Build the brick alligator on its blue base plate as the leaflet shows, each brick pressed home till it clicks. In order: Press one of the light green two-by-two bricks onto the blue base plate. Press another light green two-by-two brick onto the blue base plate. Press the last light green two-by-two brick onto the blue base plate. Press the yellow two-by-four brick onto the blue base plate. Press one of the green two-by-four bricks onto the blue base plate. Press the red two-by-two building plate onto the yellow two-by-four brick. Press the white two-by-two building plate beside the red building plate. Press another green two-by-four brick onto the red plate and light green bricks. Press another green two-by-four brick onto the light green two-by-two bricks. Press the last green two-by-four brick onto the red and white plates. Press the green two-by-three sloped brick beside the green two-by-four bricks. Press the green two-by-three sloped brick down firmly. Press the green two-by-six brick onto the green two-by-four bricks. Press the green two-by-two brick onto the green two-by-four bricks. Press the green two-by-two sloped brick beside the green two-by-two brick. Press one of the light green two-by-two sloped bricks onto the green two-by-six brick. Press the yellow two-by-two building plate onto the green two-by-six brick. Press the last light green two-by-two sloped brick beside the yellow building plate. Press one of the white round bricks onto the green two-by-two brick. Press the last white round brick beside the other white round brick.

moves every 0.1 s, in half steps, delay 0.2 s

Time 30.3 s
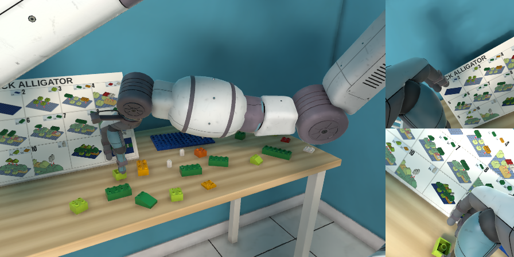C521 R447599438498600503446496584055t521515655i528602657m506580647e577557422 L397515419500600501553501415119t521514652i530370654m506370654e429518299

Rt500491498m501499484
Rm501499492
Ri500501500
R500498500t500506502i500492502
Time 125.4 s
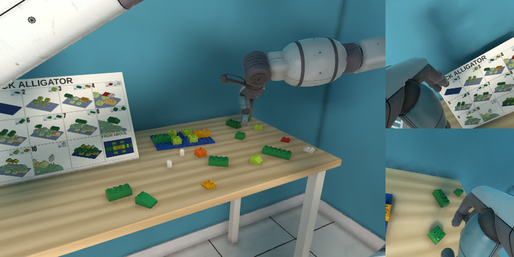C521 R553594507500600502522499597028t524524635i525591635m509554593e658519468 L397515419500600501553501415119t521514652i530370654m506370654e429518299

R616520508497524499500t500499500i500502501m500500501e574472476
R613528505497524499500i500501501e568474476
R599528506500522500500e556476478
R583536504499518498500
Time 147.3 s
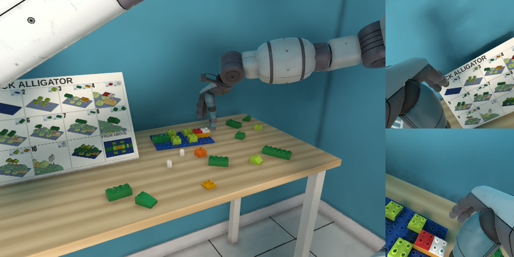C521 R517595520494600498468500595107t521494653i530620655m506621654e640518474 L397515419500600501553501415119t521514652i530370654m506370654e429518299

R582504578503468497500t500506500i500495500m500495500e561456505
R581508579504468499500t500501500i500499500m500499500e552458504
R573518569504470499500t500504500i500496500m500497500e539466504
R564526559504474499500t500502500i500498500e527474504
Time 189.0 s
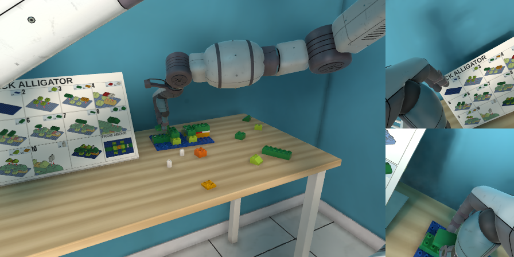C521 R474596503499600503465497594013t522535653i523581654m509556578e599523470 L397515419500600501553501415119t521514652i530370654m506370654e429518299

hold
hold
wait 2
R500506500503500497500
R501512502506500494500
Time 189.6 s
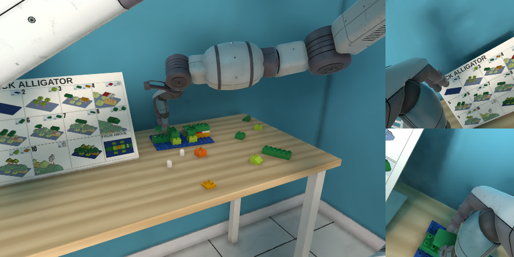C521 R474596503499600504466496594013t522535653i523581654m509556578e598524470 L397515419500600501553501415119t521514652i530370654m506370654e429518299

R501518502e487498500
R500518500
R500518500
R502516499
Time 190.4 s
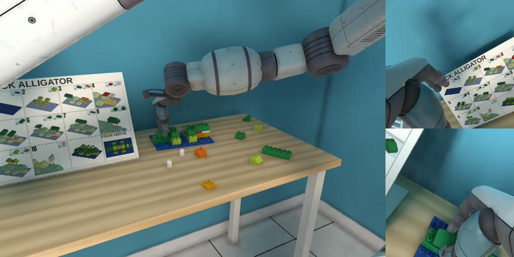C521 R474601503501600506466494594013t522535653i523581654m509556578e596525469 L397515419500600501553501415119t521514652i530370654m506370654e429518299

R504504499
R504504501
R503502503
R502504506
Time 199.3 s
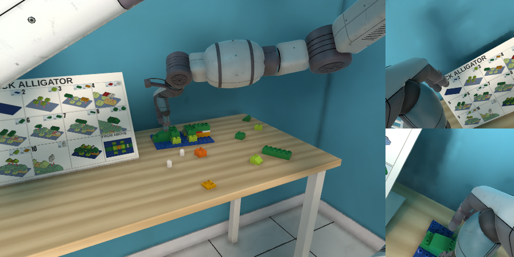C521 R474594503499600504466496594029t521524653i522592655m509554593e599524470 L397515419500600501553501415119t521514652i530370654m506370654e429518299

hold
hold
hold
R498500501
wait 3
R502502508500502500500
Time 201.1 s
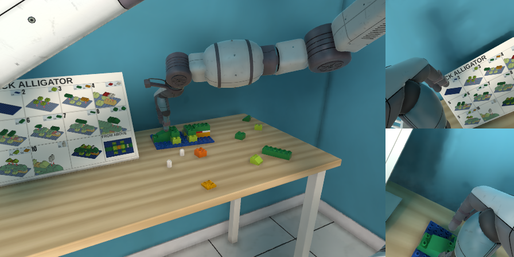C521 R475595506499600504468496595027t521525653i522590655m509554593e598523471 L397515419500600501553501415119t521514652i530370654m506370654e429518299

Rt500503500i500495500
Rt500503500i500495500
Rt500503500i501495500
Rt500503500i501495500
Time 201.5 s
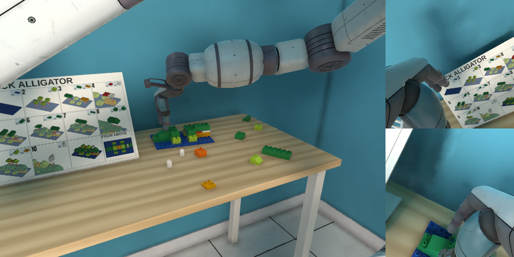C521 R475595506499600504468496595019t522530653i523584655m509554593e598523471 L397515419500600501553501415119t521514652i530370654m506370654e429518299

Rt500504500i501495500
Ri500495500
Rt499504500i500495500
Rt499504500i500495500
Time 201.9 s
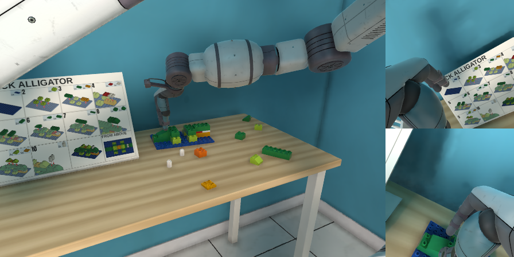C521 R475595506499600504468496595012t522533653i524578655m509554593e598523471 L397515419500600501553501415119t521514652i530370654m506370654e429518299

Rt500504500i501495500
Rt500504500i500495500
Rt500504500i501495500
Rt500504500i501495500
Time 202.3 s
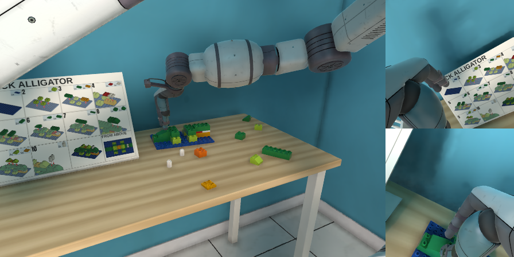C521 R475595506499600504468496595005t521538653i524572655m509554593e598523471 L397515419500600501553501415119t521514652i530370654m506370654e429518299

Rt500504500
Rt500504500i500497500
Rt500504500
Rt500504500
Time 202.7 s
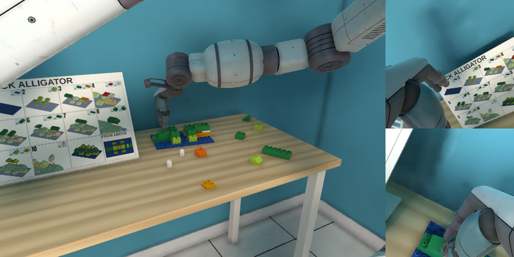C521 R475595506499600504468496595000t521542653i525567655m509554593e598523471 L397515419500600501553501415119t521514652i530370654m506370654e429518299

Rt500505500
Rt500505500
R500504500t500501500i500499500
R500508500t500503499m500500499
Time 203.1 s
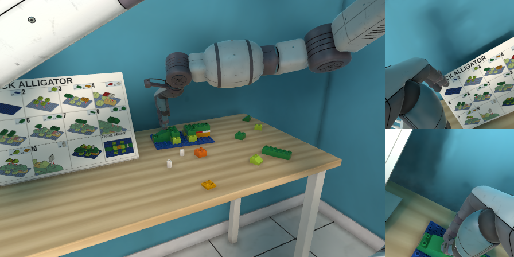C521 R475595506499600504468496595000t521546654i525564655m509554593e598523471 L397515419500600501553501415119t521514652i530370654m506370654e429518299

R500510500m500500498
R500510500t500504499i500496499m500500497
R500514500i501496499m500500496
R499520498m500500496
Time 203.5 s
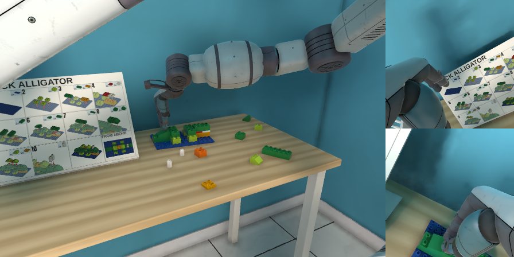C521 R475596506499600504468496595000t521548653i525565655m509554592e598523470 L397515419500600501553501415119t521514652i530370654m506370654e429518299

R499526498t500503499i500497499
R502534499t501505498i500495498m500500499
R503536501t503512496i502487496m500500499
Ri502489496m500500498
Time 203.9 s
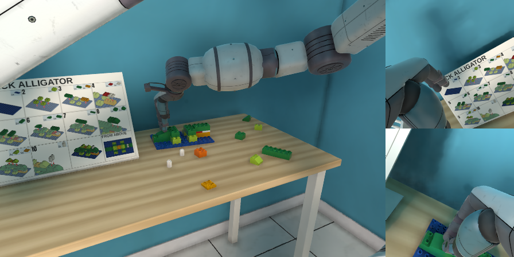C521 R474598505498600504468496595000t520548653i525564655m509554588e597524469 L397515419500600501553501415119t521514652i530370654m506370654e429518299

Rt504514495i503486494m500501497
Rt505522491i505476489m500500496
R504530507m500500496
R505512509t506520491i505478490m500500496
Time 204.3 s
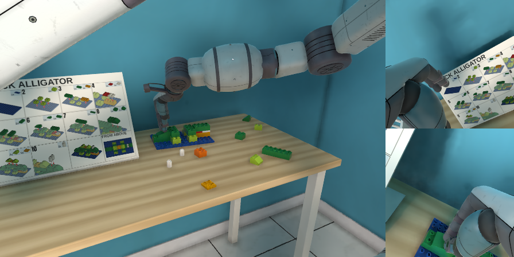C521 R474599505499600503468497595000t518551652i526564655m509554585e597524469 L397515418500600501553501415119t521514652i530370654m506370654e430518298

R505494509t506519491
R503486510t504516492i504481491m500501497
R502480506t503509496i504489496m500500497e505486509
Rt502502498i503494498m500501497
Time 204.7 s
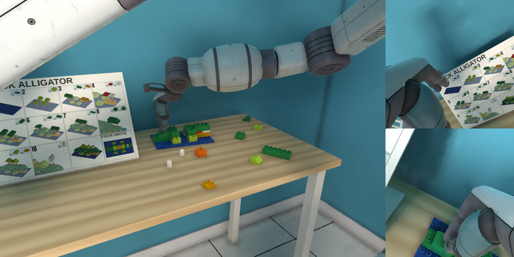C521 R475599505500600503468497595000t518551651i525563654m509555581e597525469 L397516419500600501553500415119t521514652i530370654m506370654e429518298

R501494497t502497500i502504501m500501497
Rt501497500i499504501m500501502
Rm500499505
Rt501491502i499505502m499498516
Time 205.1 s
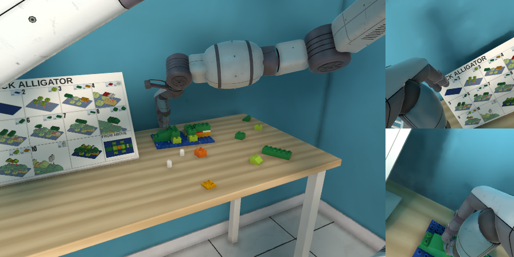C521 R475596505499600504468496595000t519548651i528562654m509556577e598523471 L397514419500600501553501415119t521514652i530370654m506370654e429518299

Rt501495502i499502501
R499498498t501494502i498510500
R499490496t500494501i497511499
R497488497t500492500i496517500
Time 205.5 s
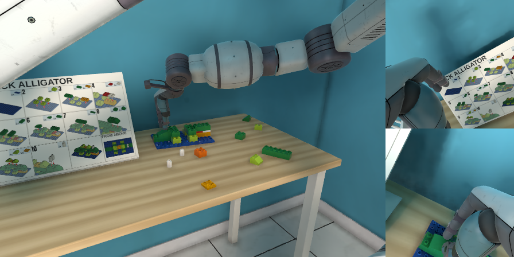C521 R475596506499600504468496595000t520542652i527569656m508554591e598523471 L397515419500600501553501415119t521514652i530370654m506370654e429518299

Rt500491500i497512499
Rt501490500i499510499
Rt501490500i499509499
hold
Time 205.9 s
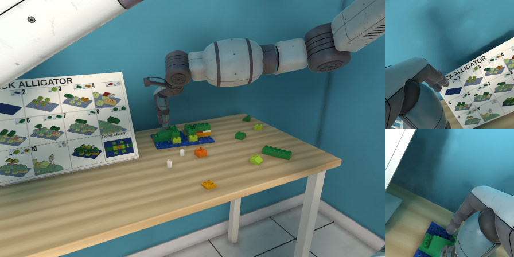C521 R474594505499600504468496595015t520533653i523584656m508554593e598523471 L397515419500600501553501415119t521514652i530370654m506370654e429518299

Ri499504500
hold
hold
hold
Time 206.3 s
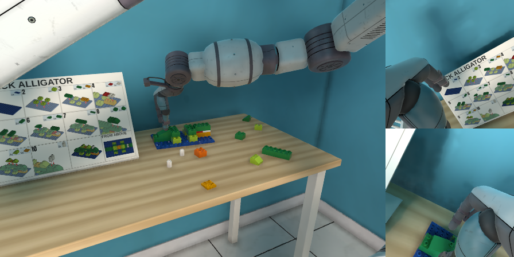C521 R474594505499600504468496595029t521524653i522593655m508554593e598523471 L397515419500600501553501415119t521514652i530370654m506370654e429518299

hold
Rt500499501i500502501m500500501
Rt500491502i501512502m500499511
Rt500479502i500524501m498516540
Rt500471500i503525499m498551556
Rt501476498i507522496m498566545
Rt500483497i507513497m500551519
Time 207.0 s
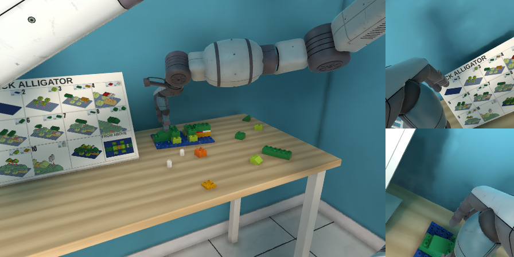C521 R474594505499600504468496595047t521514655i522608657m508555610e598523471 L397515419500600501553501415119t521514652i530370654m506370654e429518299

Rm500526502
Rt500496499i502505499m500515500
Rm500509500
R504488499500502500500t500503501i500496501m500493500
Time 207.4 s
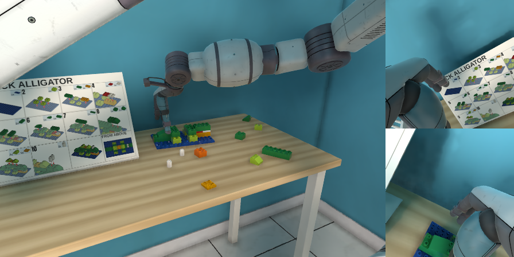C521 R474594505499600504468496595117t521487652i529629654m506621655e598523471 L397515419500600501553501415119t521514652i530370654m506370654e429518299

R508466498t500507501i500493501
R531458492500508500500t500510501i500490501m500490500
R568470482500518500500t500511500i500490500m500493500
R599490474498524501500t500510500i500490500m500491500e575508505
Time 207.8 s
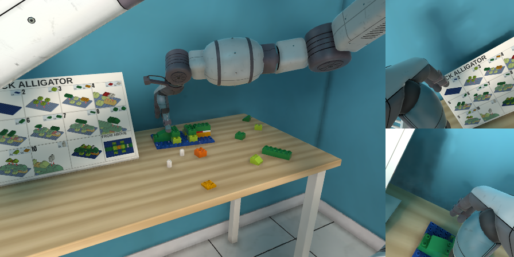C521 R475591505499600504469496595113t521490653i530625655m506621655e599522472 L397515419500600501553501415119t521514652i530370654m506370654e429518299

R611496472499526498500t500510500i500490500m500490500e583510502
R613498472499526498500t500510500i500490500m500489500e582510499
R611504468497528499500t500511500i500489500m500489500e580514493
R610506470497528499500t500511500i500489500m500489500e579512491
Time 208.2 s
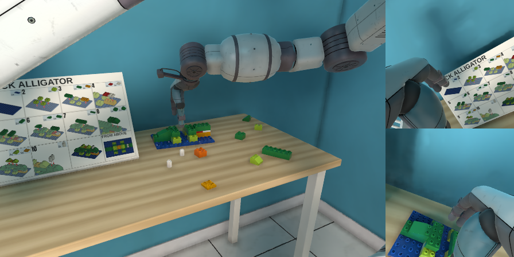C521 R492586501498600504483495598087t521503653i530611655m506610655e613523473 L397515419500600501553501415119t521514652i530370654m506370654e429518299

R611504472499528498500t500510500i500489500m500489500e576508488
R612508470499528496500t500510500i500495500m500495500e577508485
R612508470499528496500t500502500i500495500m500496500e577508483
R612510470499528498500t500502500e578506481
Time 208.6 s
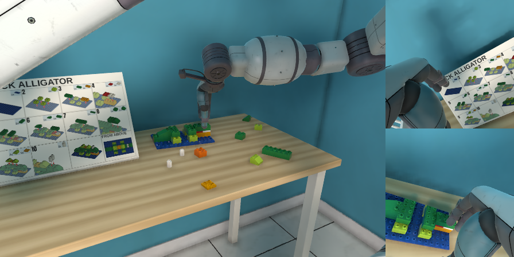C521 R514587495499600504502496600060t521517653i530597655m506596655e630525471 L397515419500600501553501415119t521514652i530370654m506370654e429518299

R612512470499526498500t500499500i500499500e579504478
R613514472499526498500t500505499i500496499m500498499e579500476
R613518472499528498500t500501500i500499500m500500499e576500475
R611520472499528498500t500501500i500499500e575498473
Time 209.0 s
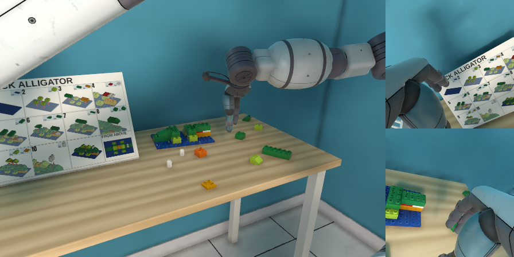C521 R534588490499600504519496598052t522521653i530593655m506592655e646526467 L397515419500600501553501415119t521514652i530370654m506370654e429518299

R610522470497528497500t500501500i500501500m500501500e574496469
R603526473497526499500e568494469
R587532476499524498500t500501500e556494473
R563540481499518498500
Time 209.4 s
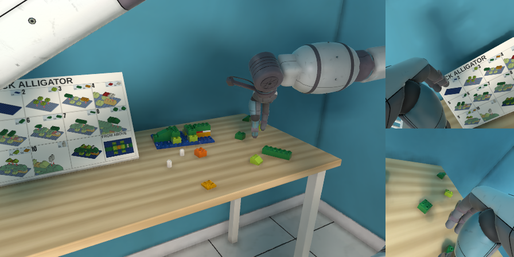C521 R560591483501600504539496592049t521523653i530591655m506592654e662526462 L397515419500600501553501415119t521514652i530370654m506370654e429518299

R535536491499512498500
R513530496
R502518499
hold
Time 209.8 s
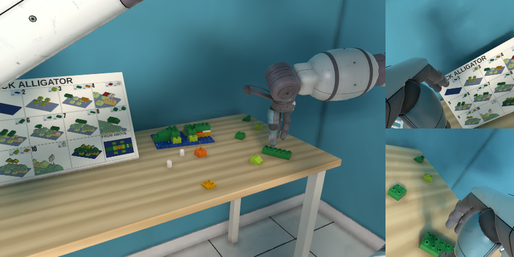C521 R574598480501600503551496586048t522524653i530592654m506592654e671525457 L397515419500600501553501415119t521514652i530370654m506370654e429518299

hold
R502500499
hold
hold
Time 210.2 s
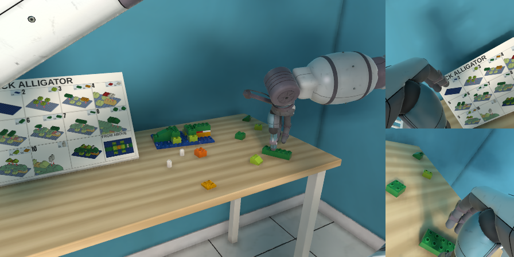C521 R574600479502600503552496586048t522524653i530592654m506592654e671526456 L397515419500600501553501415119t521514652i530370654m506370654e429518299

R498514501
R498526501
R499530498
R500524500
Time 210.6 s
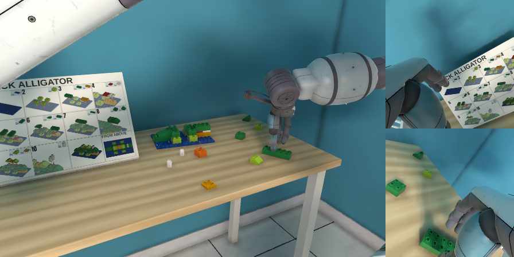C521 R574602480502600503552496586048t522524653i530592654m506592654e671527456 L397515419500600501553501415119t521514652i530370654m506370654e429518299

R500516500
R500512500
hold
hold
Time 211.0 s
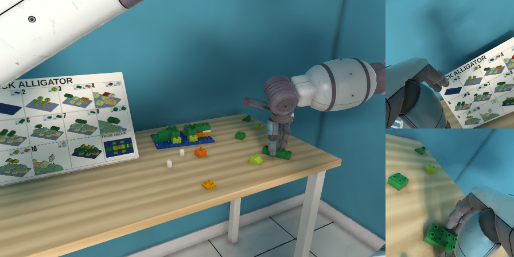C521 R574606479502600503552496586048t522524653i530592654m506592654e670529455 L397515419500600501553501415119t521514652i530370654m506370654e429518299

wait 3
Rt500503500i500497500m500497500
Rt500507500i500494500m500494500
Rt500509500i500491500m500491500
Rt500511500i500490500m500490500
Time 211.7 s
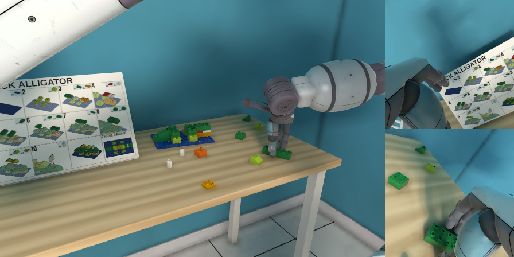C521 R574607479502600503552496586045t522525653i530590654m506590654e670529455 L397515419500600501553501415119t521514652i530370654m506370654e429518299

Rt500510500i500490500m500490500
Rt500503499i500498499m500500499
Rt501514496i500492497m500498498
Rt502525492i500485495m500494497
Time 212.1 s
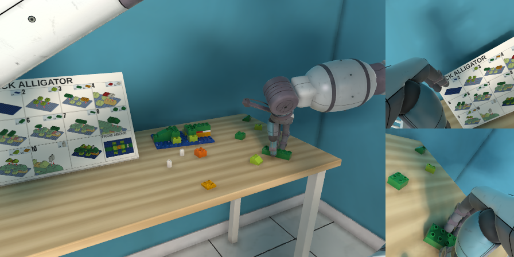C521 R574607479502600503552496586028t522533654i530581655m506581655e670529455 L397515419500600501553501415119t521514652i530370654m506370654e429518299

R500486500t503527491i499483495m500492497
R498462501t503528491i499481494m500489497e504484513
R480444509500492500500
R448440521500480500500i500480494
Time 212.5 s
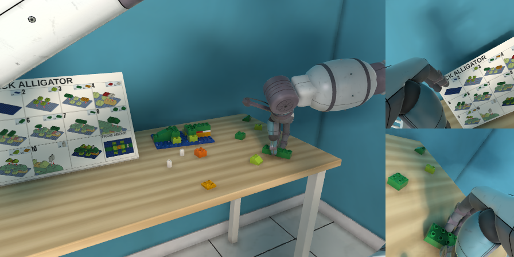C521 R574606479502600503552496586026t521535653i530581654m506582654e670529455 L397515419500600501553501415119t521514652i530370654m506370654e429518299

R418450531500474500500i500481494
R400462537500472500500e436496536
R395474539500470500500e430498536
R394480541500470500500e431496533
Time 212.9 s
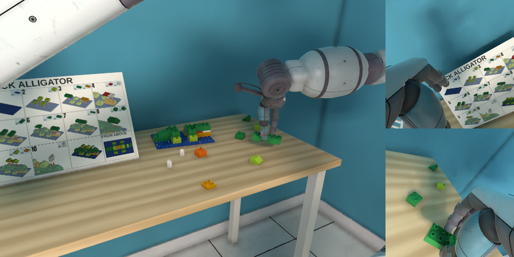C521 R562594484501600504540496592026t521535653i530581654m505581654e666526460 L397515419500600501553501415119t521514652i530370654m506370654e429518299

R395486539500470500500e431498527
R395486541501470502500e433494526
R395488541501468502500e434494524
R395494539501468502500e433494522
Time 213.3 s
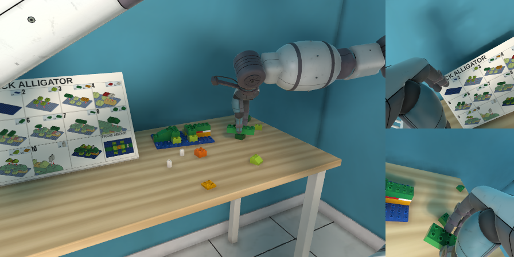C521 R540590492502600504519496598026t521535653i530581654m505581654e650525467 L397515419500600501553501415119t521514652i530370654m506370654e429518299

R394494541501470502500e431492520
R394496541501470502500e430490517
R394498541501470504500e429490515
R393500539501470504500e428488513
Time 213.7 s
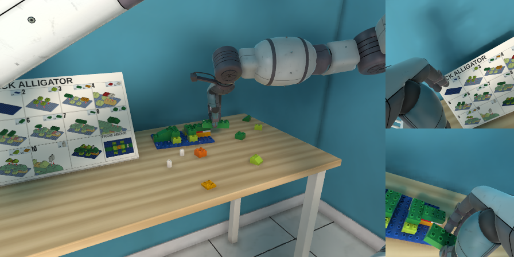C521 R521589499501600503500496600026t521535653i530581654m505581654e636524471 L397515419500600501553501415119t521514652i530370654m506370654e429518299

R400506537501472502500e432490510
R412508533501474502500e437492506
R435514526501480502500e454496500
R463524516501488504500e475504495
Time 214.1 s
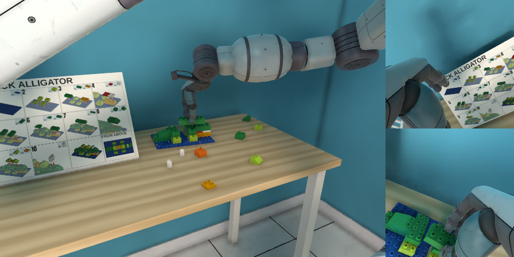C521 R497590508500600504477497597026t521535653i530581654m505581654e620521474 L397515419500600501553501415119t521514652i530370654m506370654e429518299

R485524507
R498520501
hold
hold
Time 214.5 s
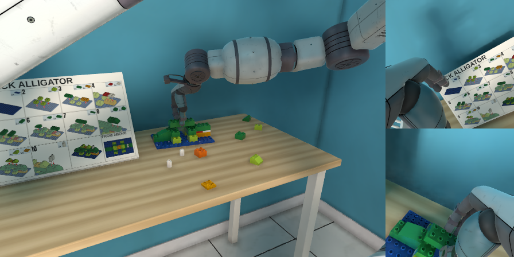C521 R490594511499600504470496595026t521535653i530581654m505581654e613521474 L397515419500600501553500415119t521514652i530370654m506370654e429518299

hold
R502506499499500498500
R504508499
R502508499497500499500
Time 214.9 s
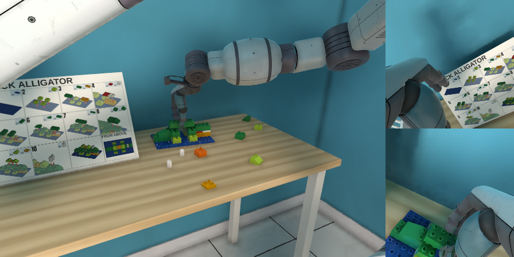C521 R490594511499600504470496595026t521535653i530581654m505581654e613522473 L397515419500600501553501415119t521514652i530370654m506370654e429518299

R501506502
R501504504
hold
R503502501
